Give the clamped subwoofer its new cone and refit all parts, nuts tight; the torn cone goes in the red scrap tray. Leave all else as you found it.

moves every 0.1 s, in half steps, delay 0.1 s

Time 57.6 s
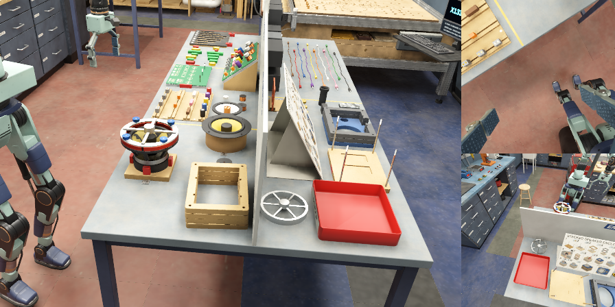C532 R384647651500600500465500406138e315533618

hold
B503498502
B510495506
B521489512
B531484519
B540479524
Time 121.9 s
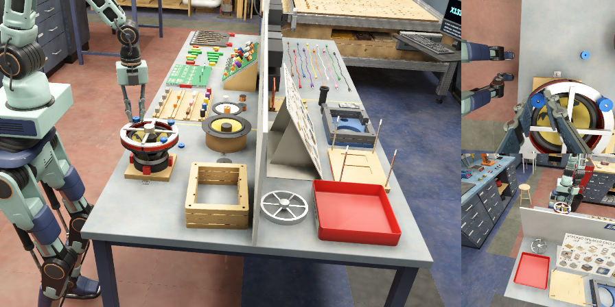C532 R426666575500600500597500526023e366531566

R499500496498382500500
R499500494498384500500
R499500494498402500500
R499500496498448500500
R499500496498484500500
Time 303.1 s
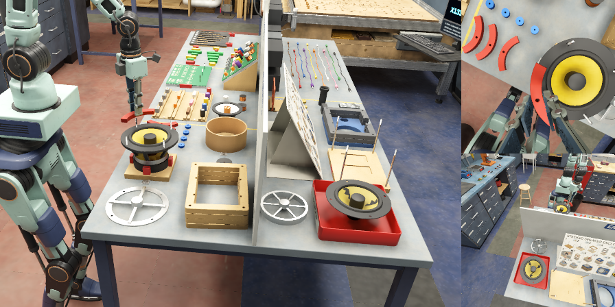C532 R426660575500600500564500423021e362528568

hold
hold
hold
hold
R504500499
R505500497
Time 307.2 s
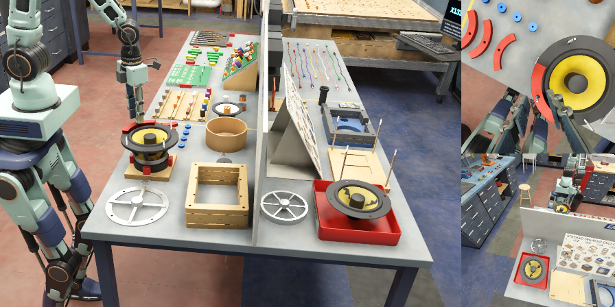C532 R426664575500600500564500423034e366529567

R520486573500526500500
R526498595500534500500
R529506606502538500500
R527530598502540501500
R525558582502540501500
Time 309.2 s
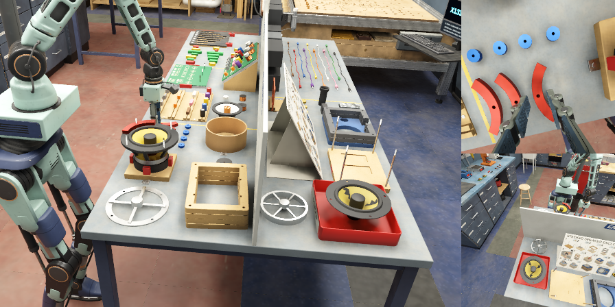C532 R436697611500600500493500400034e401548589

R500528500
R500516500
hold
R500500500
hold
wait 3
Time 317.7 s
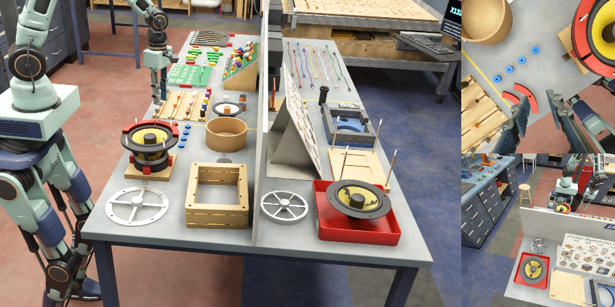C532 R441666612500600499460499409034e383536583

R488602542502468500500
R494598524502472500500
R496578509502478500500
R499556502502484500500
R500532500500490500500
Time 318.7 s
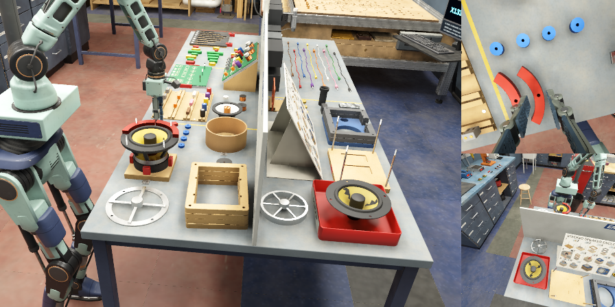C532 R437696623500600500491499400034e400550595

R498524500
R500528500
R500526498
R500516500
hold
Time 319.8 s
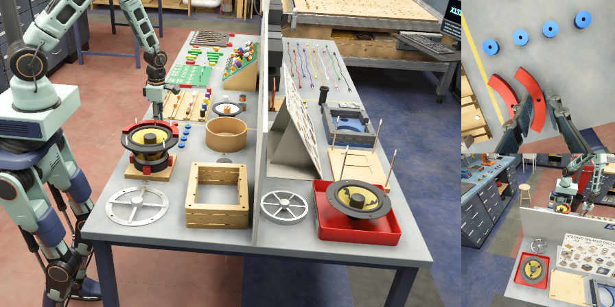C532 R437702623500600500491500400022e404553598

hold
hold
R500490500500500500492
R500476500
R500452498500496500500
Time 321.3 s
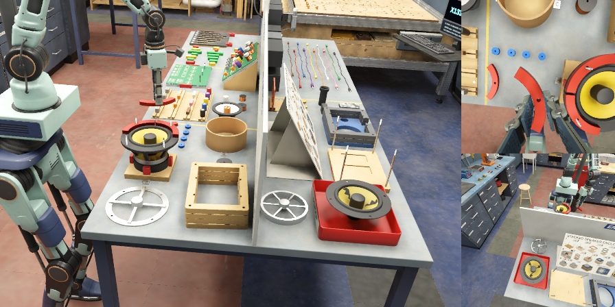C532 R443659594500600501532501405021e378532573

R527500376498472500500
R526500374498472499500
R526500374498472499500
R524500383498474499500
R522502391498476500500
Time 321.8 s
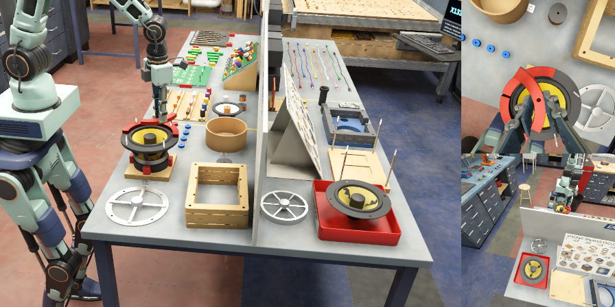C532 R449659559500600501555501416021e380533563

R518502415498482499500
R513504443498488499500
R507504469498492499500
hold
hold
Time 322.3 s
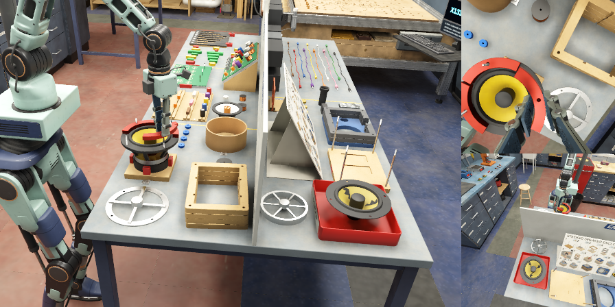C532 R453660542500600500565500424021e384535556

hold
R500500500
hold
R502504500
R502506501
R502508501
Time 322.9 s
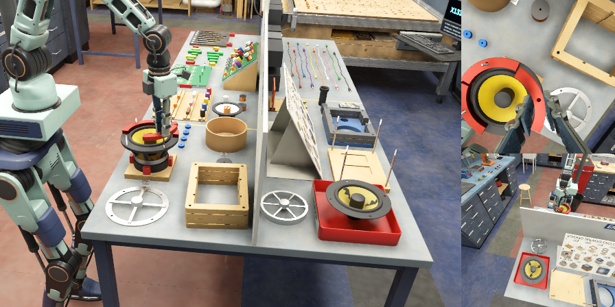C532 R453660542500600500565500424021e384536556

R500510502500498500500
R500510500
R500510500
R500510500
R500510500
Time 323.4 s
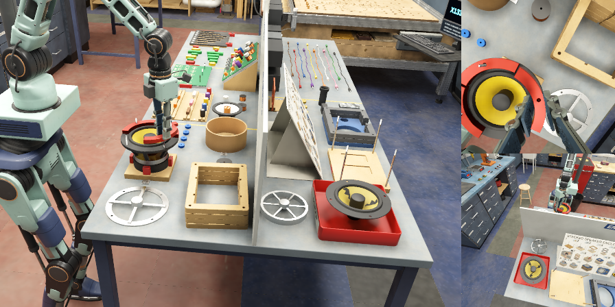C532 R453663542500600500566500425021e386536555

R500510500
R500510500
R500510500
R500510500
R500510500
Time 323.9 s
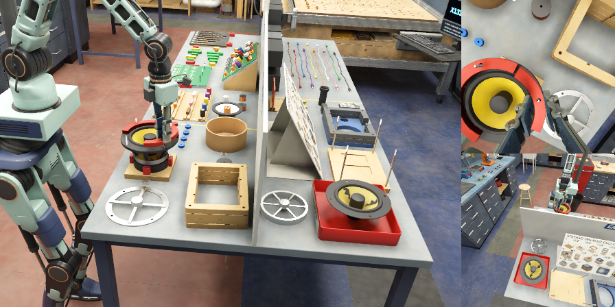C532 R453666542500600500566500425021e387537555

R500510500
R500512500
R500512500
R500510500
R500508500
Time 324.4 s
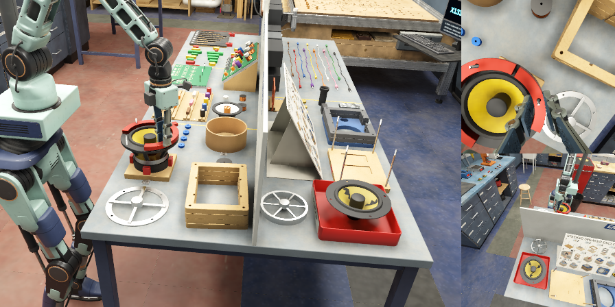C532 R453670542500600500566500425021e389538554

hold
R500500500
hold
hold
hold
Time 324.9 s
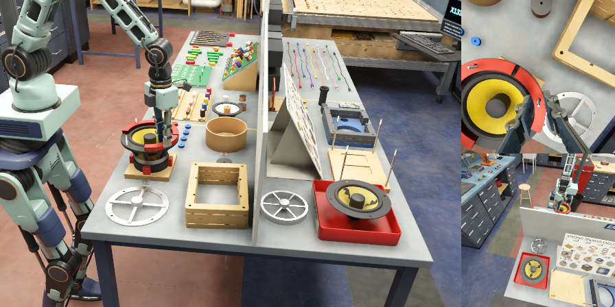C532 R453670542500600500566500425021e390539554

hold
hold
R500500500500500500513
hold
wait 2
R500498500
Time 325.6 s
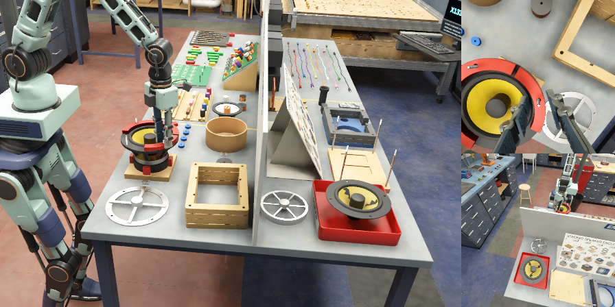C532 R453670542500600500566500425034e390539554

R498484500
R499468502
R499460511500504500500
R498464523500506500500
R493476553500510500500
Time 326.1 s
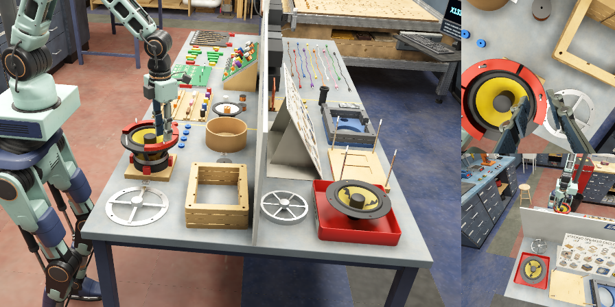C532 R453663544500600500564499423034e386537555

R484488584500516502500
R480496610500522502500
R482500624500524500500
R479500629502526500500
R479500629502526500500
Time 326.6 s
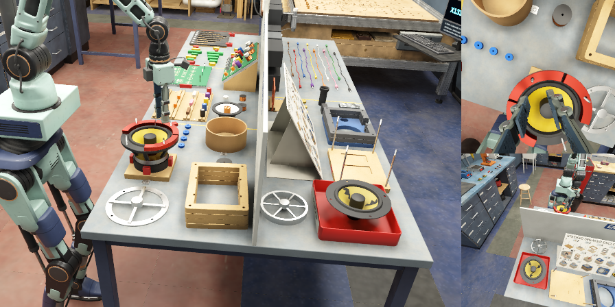C532 R449661571500600499550499413034e381534564

R479500629502526500500
R479502631502526501500
R481502629502526501500
R481504629502526501500
R480524625502526500500
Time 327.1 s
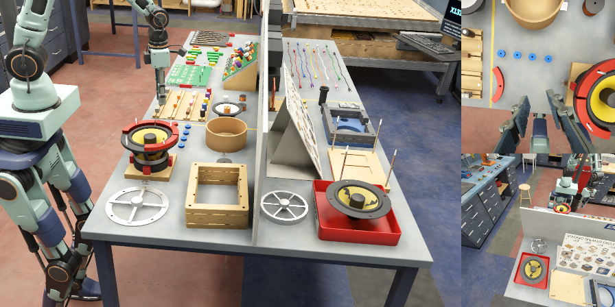C532 R443661606500600499527499404034e381534575

R482546616502526500500
R485576595502526501500
R489600573502526500500
R495610547502524500500
R500602523502520500500
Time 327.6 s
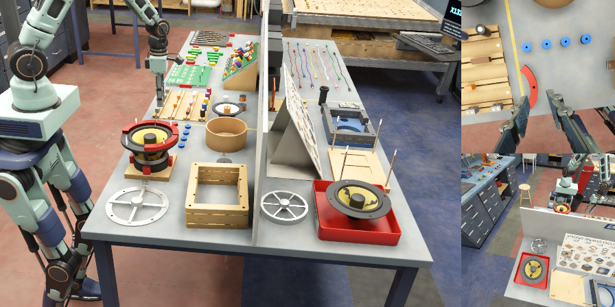C532 R439680633500600499503499400034e392543592

R502582508502516500500
R500554502502512500500
R500526498
hold
hold
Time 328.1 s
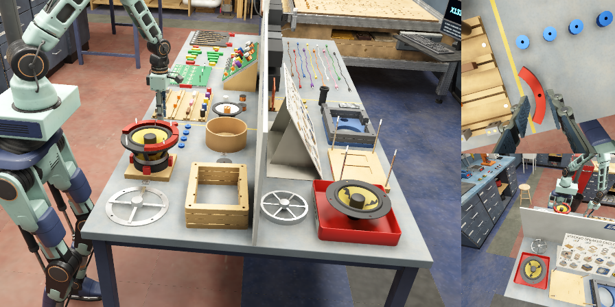C532 R438696635500600500492500400034e401553601

hold
R500512500
R498524499
R498528499
R500526500
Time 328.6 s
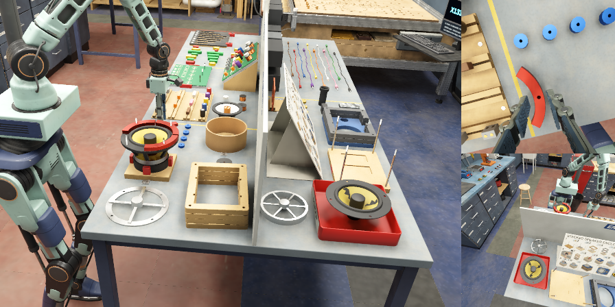C532 R438699634500600500492500400034e402554602

R500516500
hold
hold
hold
R502500500500500500481
hold
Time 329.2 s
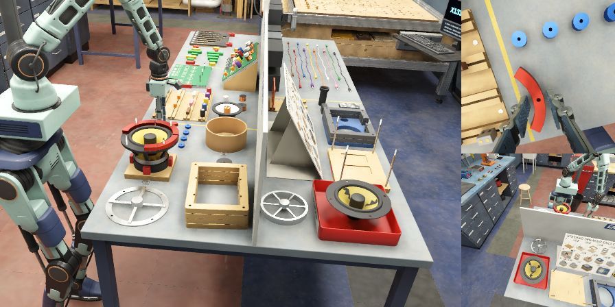C532 R438702634500600500492500400034e403556603

hold
hold
hold
hold
R500498500500500500492
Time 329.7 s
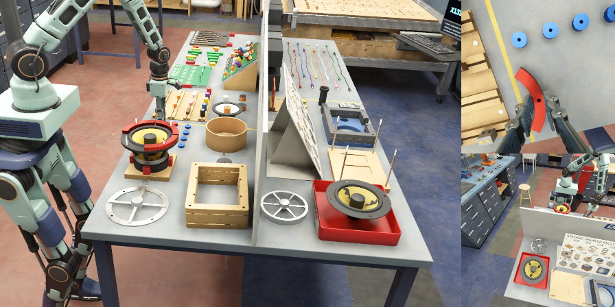C532 R438702634500600500492500400021e404556603

R500486500
R498466500
R498442499500506500500
R499422496500514500500
R497402486500518500500
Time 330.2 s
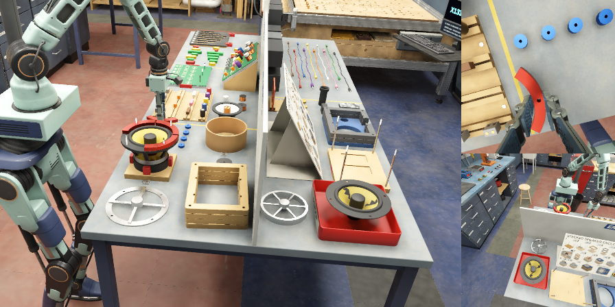C532 R438697634500600500492500400021e400552601

R496388474500522500500
R491390455500524500500
R488400437500524502500
R484424413500524502500
R482448395499524502500
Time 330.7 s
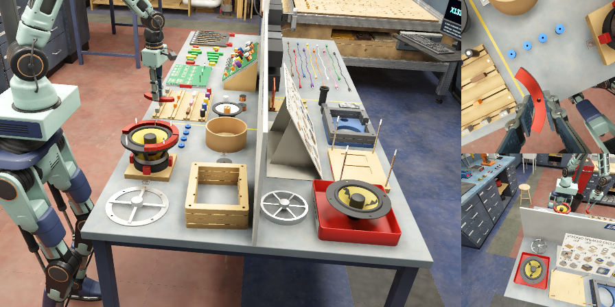C532 R436667625501600501470501404021e382536587

R481474385498522500500
R482492379498524500500
R480500379498524500500
R480502379498524500500
R482500379498524500500
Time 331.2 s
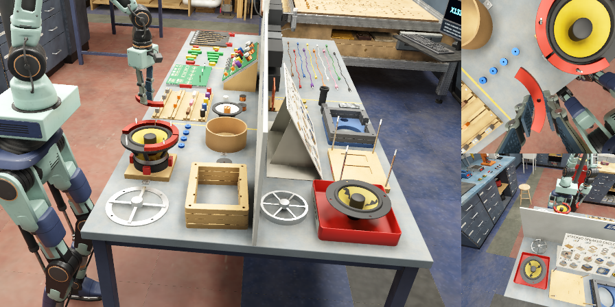C532 R431659594500600501450501414021e368530574

R482500379498524500500
R480500379498522500500
R480502381498522500500
R483502391498522500500
R486502404498518500500
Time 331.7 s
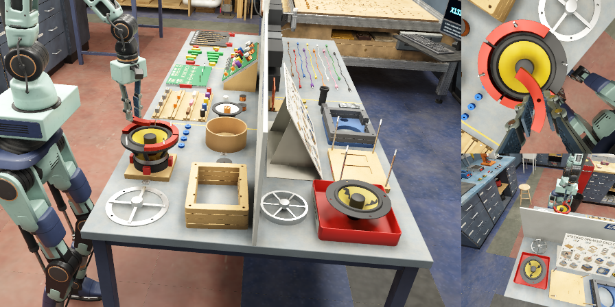C532 R426659561501600501432501427021e361528567

R491504432498512500500
R496506458498508500500
R499504480
R500500494498502500500
hold
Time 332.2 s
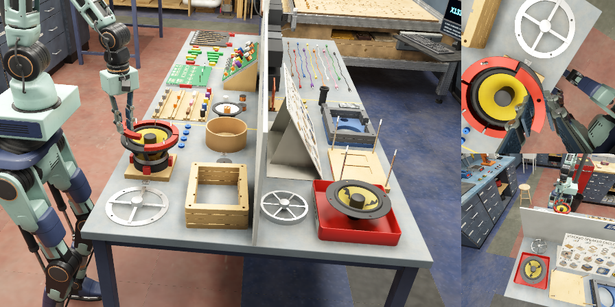C532 R423660545500600501424501435021e362528565

hold
hold
R502500500500498500500
hold
R501502498500498500500
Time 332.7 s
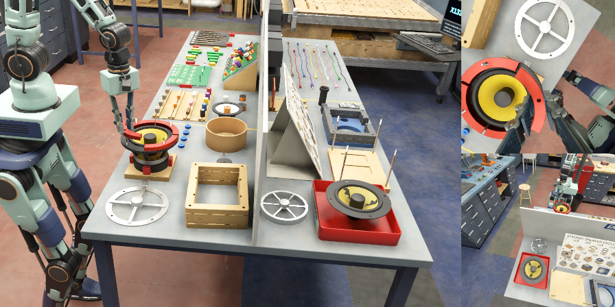C532 R423660544500600500424500435021e363528565

R501504498
R502506500500498500500
R500508500
R500510500
R500510500
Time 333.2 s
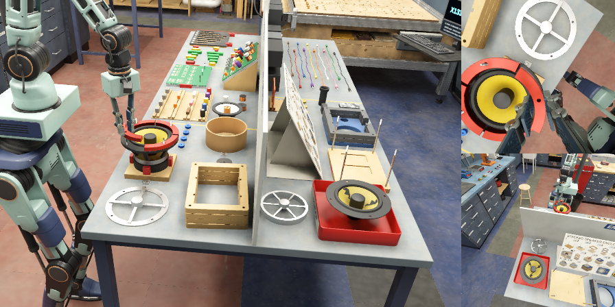C532 R423662544500600500425500433021e364529565

R500510500
R500510500
R500510500
R500510500
R500510500
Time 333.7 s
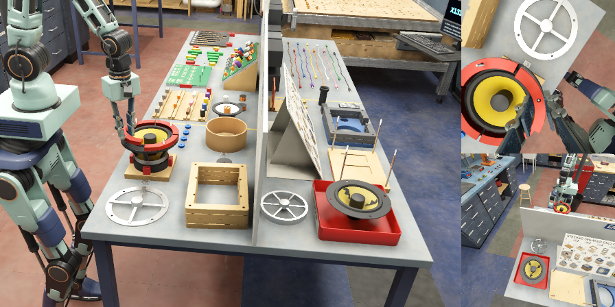C532 R423665544500600500425500434021e367529565

R500510500
R500510500
R500510500
R500510500
R500510500
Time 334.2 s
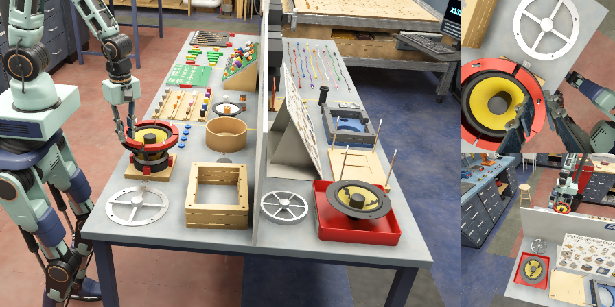C532 R423668544500600500425500433021e370530564

R500510500
R500510500
R500506500
R500500500
hold
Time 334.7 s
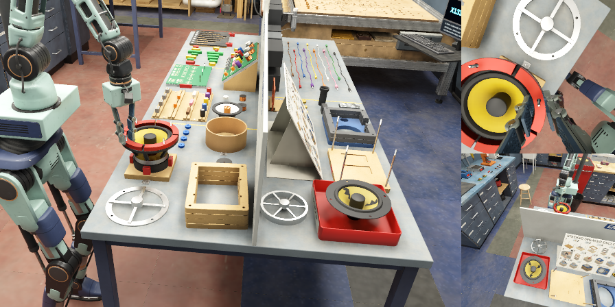C532 R424670544500600500425500434021e372530564

hold
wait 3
R500500500500500500531
hold
hold
hold
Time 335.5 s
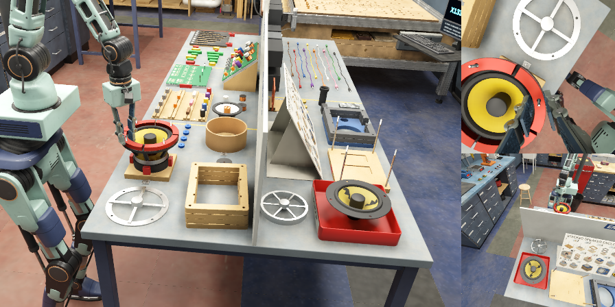C532 R424670544500600500425500433028e372530564

hold
hold
R500492500
R500478500
R500466498
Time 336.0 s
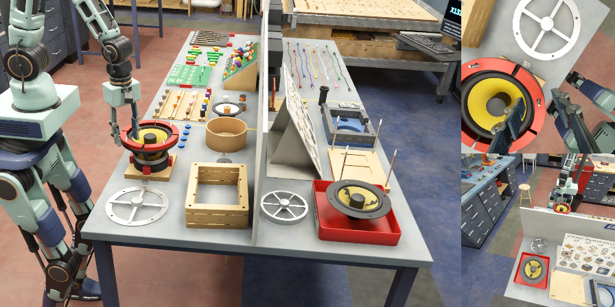C532 R424669544500600500425500433052e371530564

R502462491
R510466473
R519480446500502500500
R527492419
R534498399
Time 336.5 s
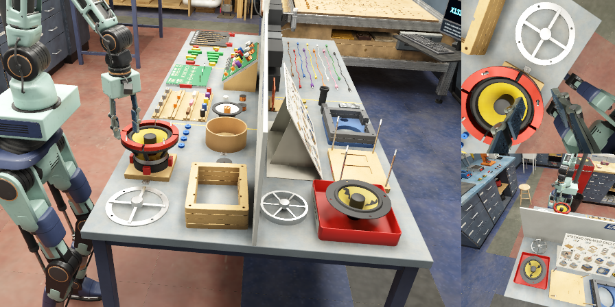C532 R426661538500600500425500434052e367529564

R537508392
R534528399
R529556417
R522586439498502499500
R514602459
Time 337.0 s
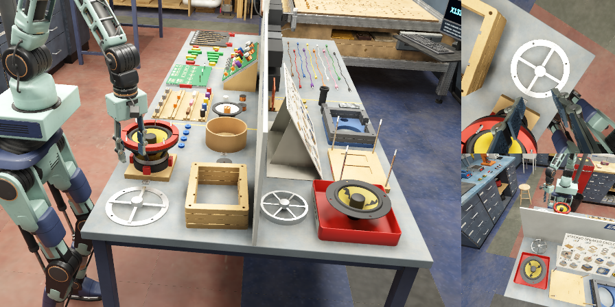C532 R434667511499600501425500434052e385536554

R509600477498502499500
R504582491
R501558498
R500534500
R500514502
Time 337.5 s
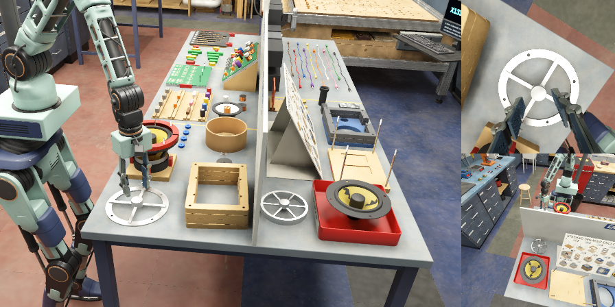C532 R436690505500600500424500435052e401548543

hold
hold
hold
R498518500
R498536500
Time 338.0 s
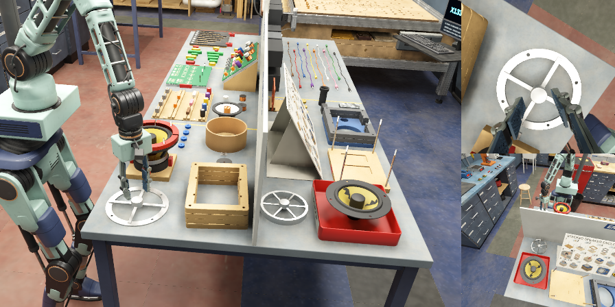C532 R436692505500600500424500435052e402549543

R498542500
R500536502
R500520502
R500506500
hold
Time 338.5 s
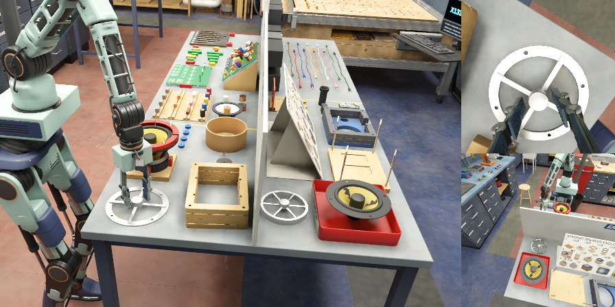C532 R436701506500600500424500435052e406554539

hold
R500500500500500500476
hold
hold
hold
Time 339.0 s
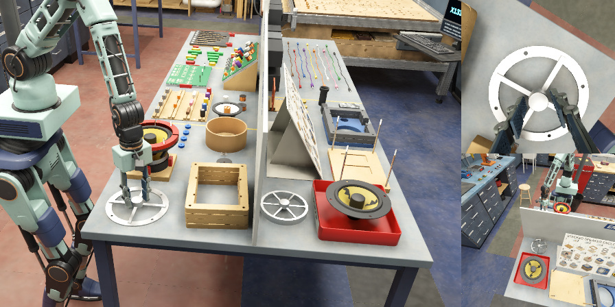C532 R436701506500600500424500435041e406554539

hold
hold
hold
R500500500500500500490
R500496500
R500482500
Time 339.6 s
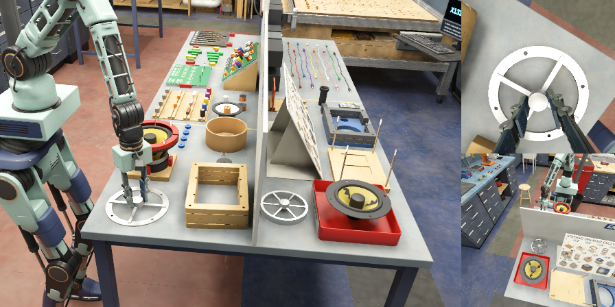C532 R436701506500600500424500435034e406554539

R500462500
R500432500
R499404502
R499382504
R500374506
